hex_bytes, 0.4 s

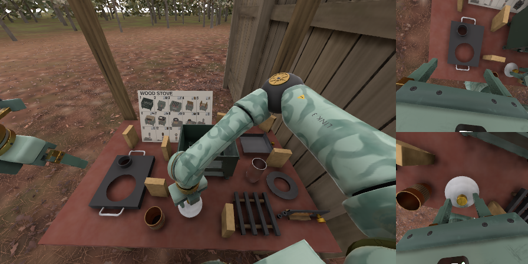R -29 501 180, 0 100 -1, 87 0 49, 50. L -364 296 201, 4 94 34, 99 0 -11, 110. Base. Head -17 43. Camera 599, 0 68 73, 100 0 0

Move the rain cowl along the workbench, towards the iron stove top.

7F7806828800800800E8A800800800800800800000800800800800800
